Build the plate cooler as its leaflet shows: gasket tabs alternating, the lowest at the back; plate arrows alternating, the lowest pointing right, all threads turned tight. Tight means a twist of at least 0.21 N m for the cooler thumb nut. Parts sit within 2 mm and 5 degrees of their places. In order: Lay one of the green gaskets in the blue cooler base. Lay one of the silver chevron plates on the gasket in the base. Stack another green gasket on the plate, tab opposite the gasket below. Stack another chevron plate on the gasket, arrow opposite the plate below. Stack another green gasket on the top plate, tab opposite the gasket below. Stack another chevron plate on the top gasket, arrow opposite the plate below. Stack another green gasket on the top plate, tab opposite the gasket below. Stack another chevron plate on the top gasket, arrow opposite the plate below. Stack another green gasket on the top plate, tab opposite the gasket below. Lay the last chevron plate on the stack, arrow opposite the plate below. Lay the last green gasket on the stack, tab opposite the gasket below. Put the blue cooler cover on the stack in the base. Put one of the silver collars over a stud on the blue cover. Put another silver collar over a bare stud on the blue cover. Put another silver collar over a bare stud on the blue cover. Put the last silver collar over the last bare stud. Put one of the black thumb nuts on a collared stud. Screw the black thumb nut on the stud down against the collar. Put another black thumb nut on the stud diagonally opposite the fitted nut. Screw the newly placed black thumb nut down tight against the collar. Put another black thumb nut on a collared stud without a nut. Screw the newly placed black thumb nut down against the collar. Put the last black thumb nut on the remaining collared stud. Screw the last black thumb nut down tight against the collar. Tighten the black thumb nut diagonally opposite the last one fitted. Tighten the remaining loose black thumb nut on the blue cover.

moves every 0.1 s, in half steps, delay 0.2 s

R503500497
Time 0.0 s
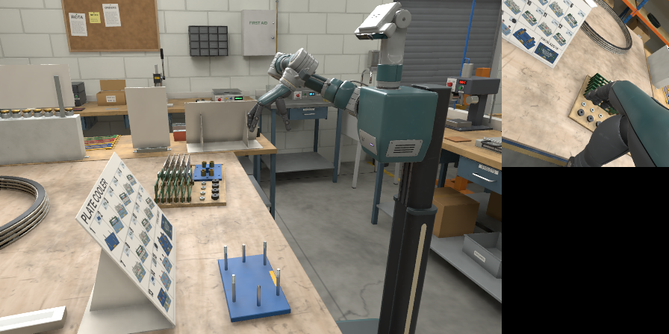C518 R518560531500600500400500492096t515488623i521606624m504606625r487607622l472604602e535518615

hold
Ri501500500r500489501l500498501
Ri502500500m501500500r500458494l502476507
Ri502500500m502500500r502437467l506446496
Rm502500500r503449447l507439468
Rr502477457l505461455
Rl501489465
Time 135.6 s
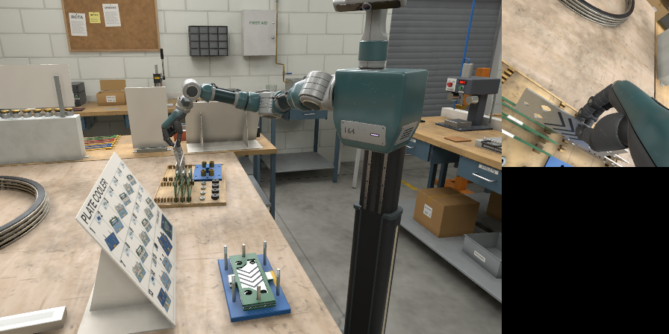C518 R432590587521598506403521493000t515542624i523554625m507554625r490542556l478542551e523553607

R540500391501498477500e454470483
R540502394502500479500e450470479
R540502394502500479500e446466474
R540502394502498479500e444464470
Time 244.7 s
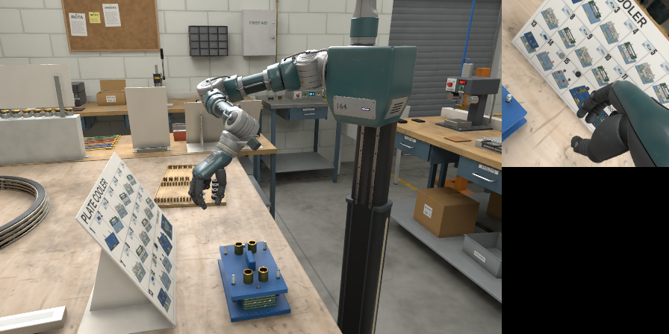C518 R473596476499600499414499449026t515526625i524567626m506568625r490540566l478539559e473534568

R465492606500480500500
R467496608500480500500
R470504608501480501500
R475510608501480501500
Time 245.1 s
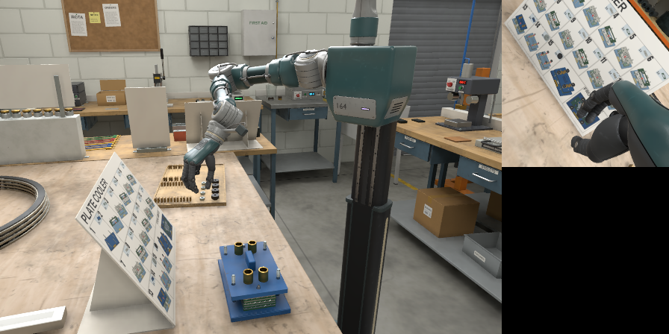C518 R466595495499600499421499439026t515526625i524567626m506568625r490540566l478539559e479526588

R478520608500482500500
R482528607500482500500
R485538604500482500500
R490548600500482500500e541470532
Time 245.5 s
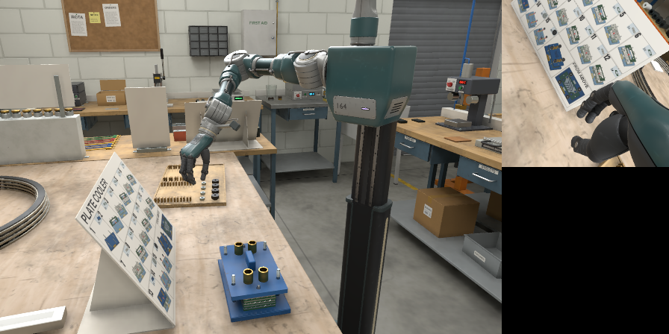C518 R460598518499600500430499429026t515526625i524567626m506568625r490540566l478539559e493515607

R494558596500482500500
R499564589500482500500
R503574585501484501500
R505580578501486501500
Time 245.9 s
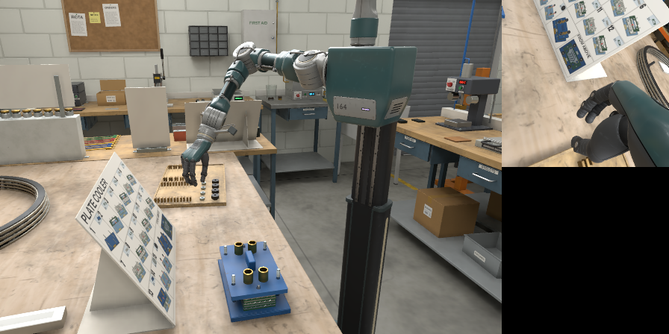C518 R458608539500600499440500420026t515526625i524567626m506568625r490540566l478539559e502508614

R508566558500488500500
R509534527
R507508504
hold
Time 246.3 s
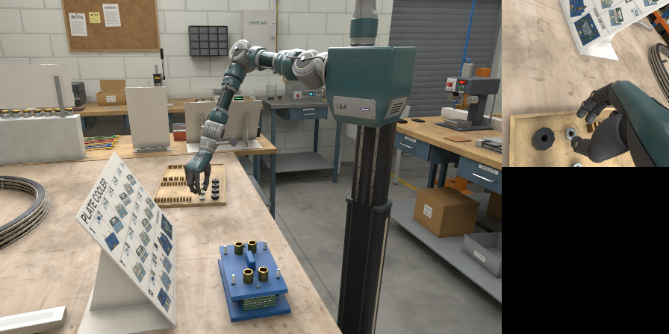C518 R459622554500600500449500414026t515526625i524567626m506568625r490540566l478539559e498506611

hold
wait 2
R504502496
R504502496
hold
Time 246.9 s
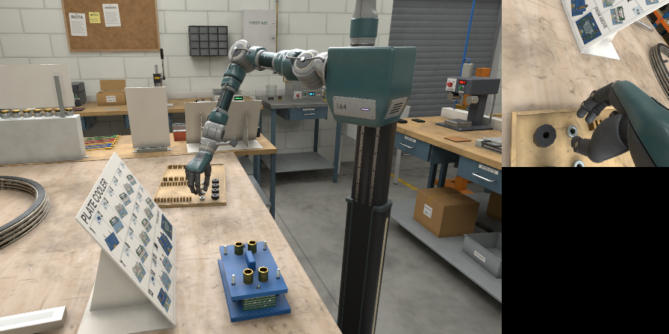C518 R459622554500600500449500414026t515526625i524567626m506568625r490540566l478539559e498507611

hold
R503514500
R503528503
R503532503
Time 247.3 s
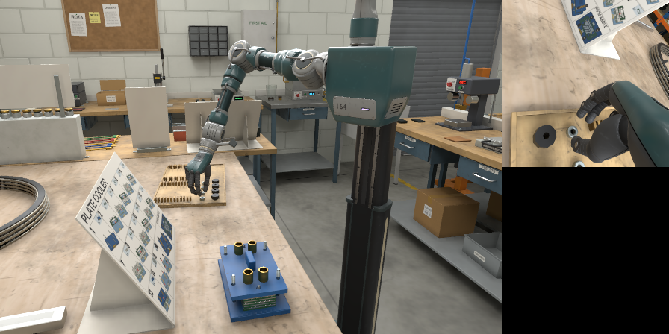C518 R459623553500600500449500414026t515526625i524567626m506568625r490540566l478539559e498507611

R503524500
R504514499
R504504499501500501500
hold
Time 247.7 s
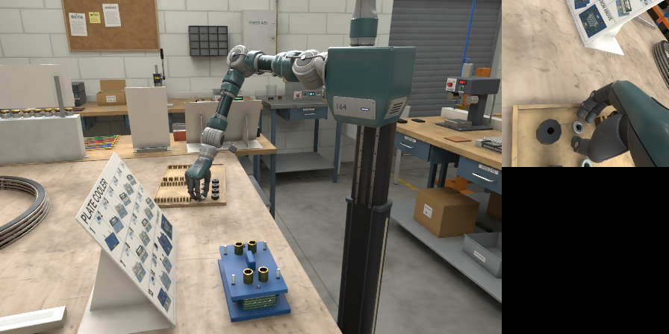C518 R458628554501600500449500414026t515526625i524567626m506568625r490540566l478539559e496511610

Rt500504500i500495500m500497500
Rt500507500i500493500m500495500
Ri500493499m500495500
R506502497t500507499i500493499m500495500
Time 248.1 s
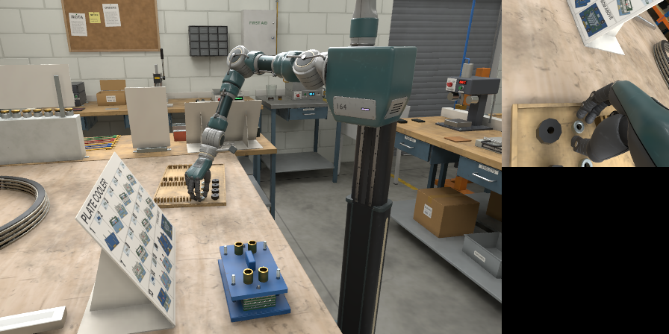C518 R458629554500600500449500414023t515527625i524565626m506566625r490540566l478539559e496512610

Rt500506500i500493500m500495500
Rt500502499i500499500m500495500
Rt500501499m500495500
Rm500495500
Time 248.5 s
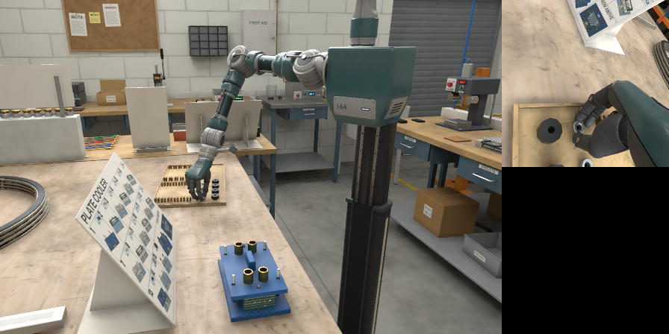C518 R458628554500600500449500414013t515532625i525559627m506559625r490540566l478539559e496512610

Rm500495500
Rm500494500
Rt501506499i499496499m500499499r500500499
Rr500500497l501500498
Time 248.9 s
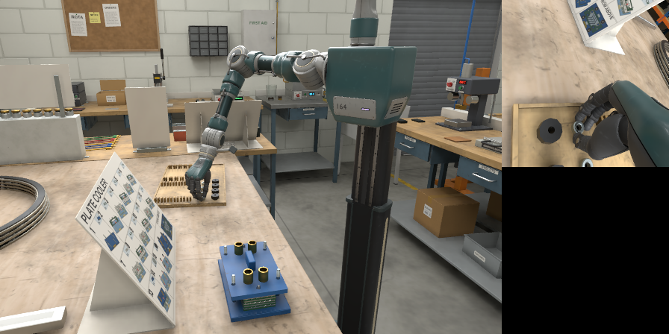C518 R458629554500600500449500414011t515531625i524560626m506554626r490540566l478539559e496512610

R504500499t500507499i499495499
R506492497r500500497l500500497
R506478497m500499500
R507452499
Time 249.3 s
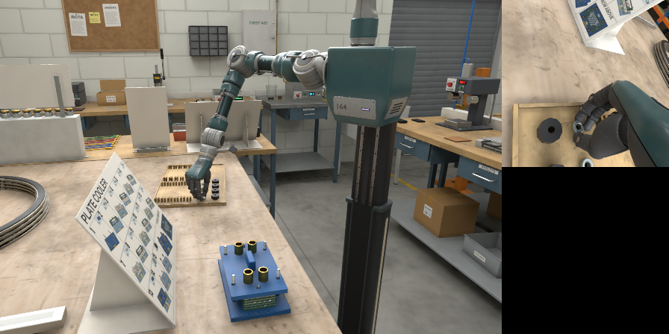C518 R458629554500600500449500414009t514533625i524560626m506554625r490540564l479540557e496512610

R507434499t502505499r500501498l500501499
R507450499
hold
hold
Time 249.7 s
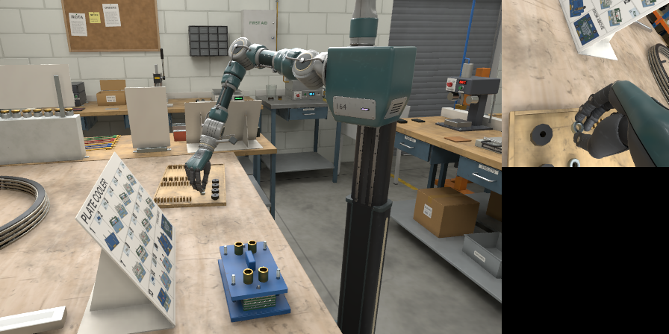C518 R458618554500600500449500414009t514533625i524560626m506554625r490540561l478540555e498504611

hold
hold
hold
hold
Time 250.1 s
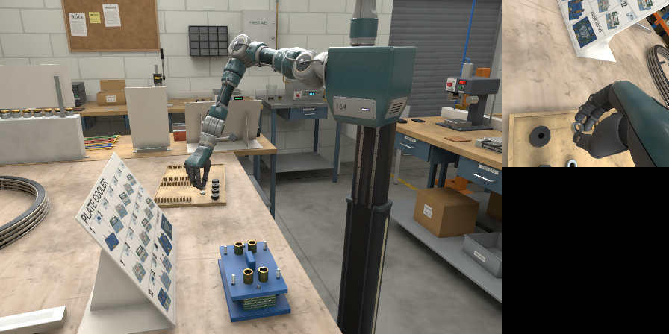C518 R458618554500600500449500414009t514533625i524560626m506553625r490541561l478541555e498502610

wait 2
R515480461500494500500
R527460420500488500500
R532454396500486500500
R532460394501486501500
R532468394500486500500
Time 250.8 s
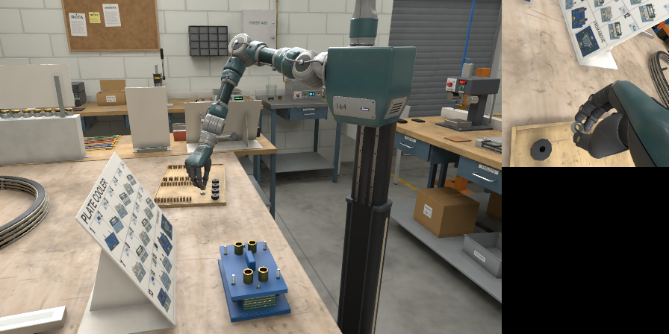C518 R460614547500600500452500412009t514533625i524560626m506553625r490541561l478541555e498501610

R532472394500486500500
R532478394500488500500
R530478392499488501500
R530482392499488501500
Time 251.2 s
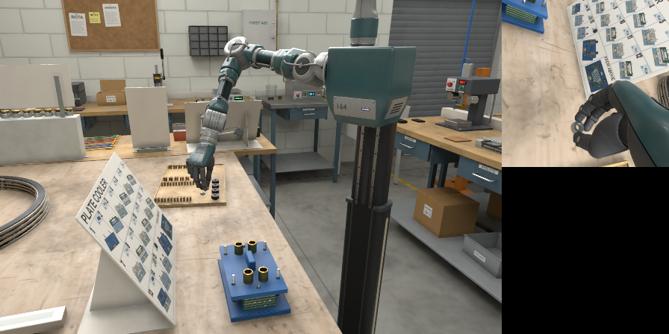C518 R466607525500600501461501408009t514533625i524560626m506553625r490541561l478541555e493505606

R530486392500486500500
R530490392500486500500
R529492391501486501500e482622432
R529494391500488503500
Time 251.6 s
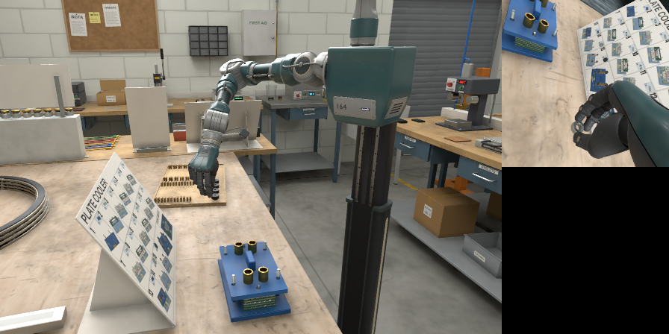C518 R471604502499600501470501405009t514533625i524560626m506553625r490541561l478541555e488526601

R532496391499488501500
R532498391500488500500
R530498392501486501500
R530498392500486503500
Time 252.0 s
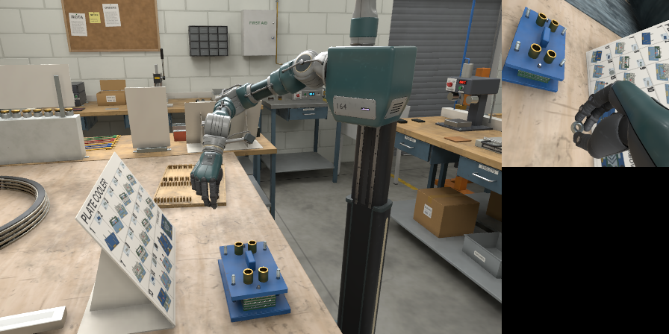C518 R477603479499600501479501402009t514533625i524560626m506553625r490541561l478541555e485550584

R530500392499486501500
R530502398500486500500
R526502407501486501500
R519510438
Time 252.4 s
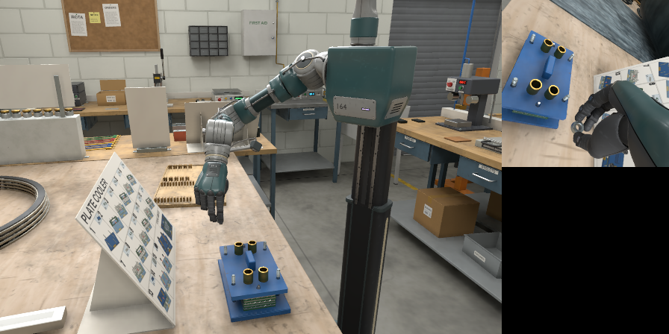C518 R482603457498600502489501401009t514533625i524560626m506553625r490541561l478541555e483562561

R511516471499496501500
R506514495
hold
hold
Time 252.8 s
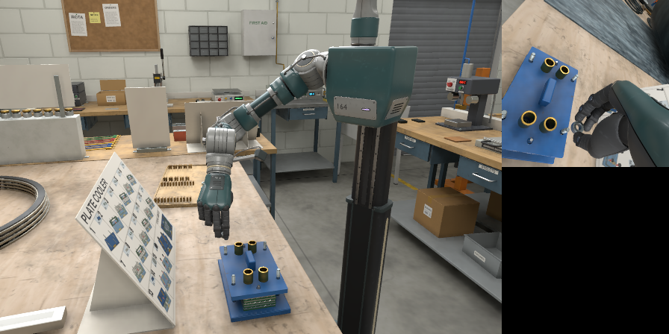C518 R486605443498600502496502400009t514533625i524560626m506553625r490541561l478541555e484565547

hold
hold
hold
R501498501
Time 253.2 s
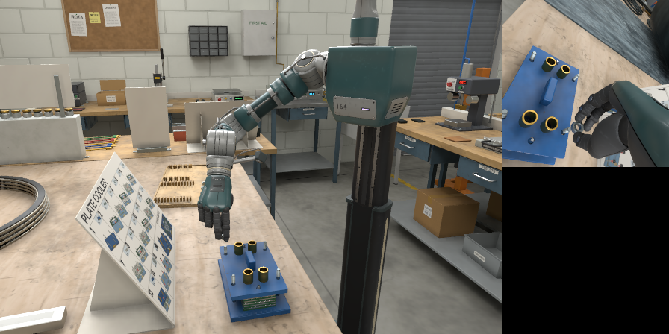C518 R486606443498600502496502400009t514533625i524560626m506553625r490541561l478541555e485566547

R500498500
hold
hold
hold
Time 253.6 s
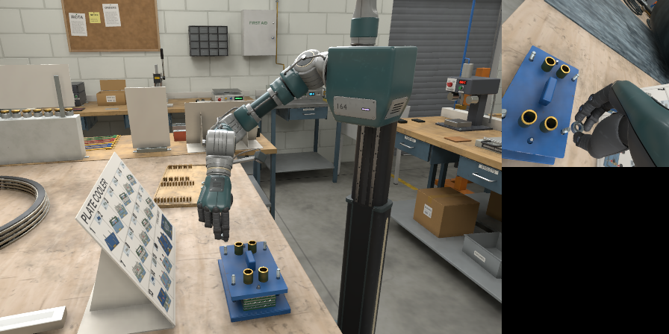C518 R485606443498600502496502400009t514533625i524560626m506553625r490541561l478541555e484566548

R504506502t502506498m500501500
R504514502
R504520502
R504518499
R504516499
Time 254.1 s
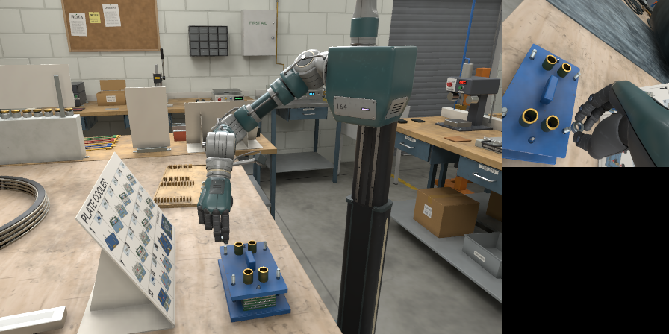C518 R485608443498600502496502400009t515533624i524560626m506554625r490541561l478541555e485567548

R504512499
R503510500
R503508500
R503506500t502505499m500498499
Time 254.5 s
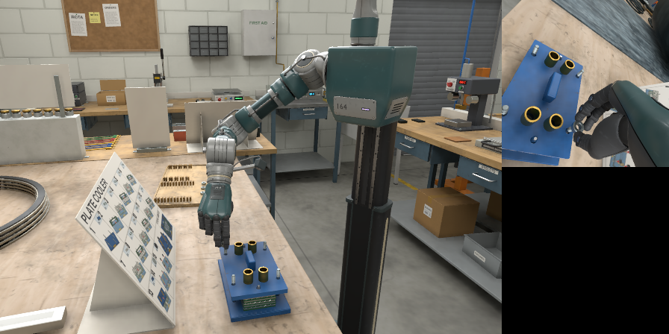C518 R486611443498600502496501400009t515533624i524560626m506554625r490541561l478541555e486567548

hold
hold
hold
R501506501
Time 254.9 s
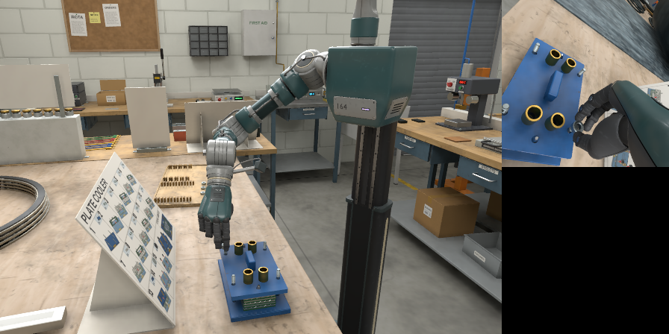C518 R486612443498600502496502400009t515533624i524560626m506553625r490541561l478541555e486568548

R503516503
R503522503
R504520502
R503512500t501505499m500501500
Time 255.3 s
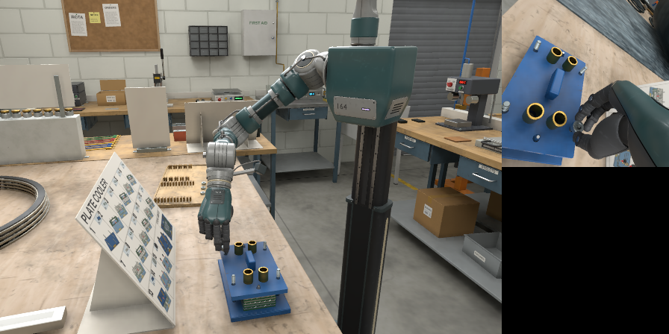C518 R486614443498600502496501400009t515533624i524560626m506553625r490541561l478541555e486568548

hold
R501500501
hold
Rm500498500
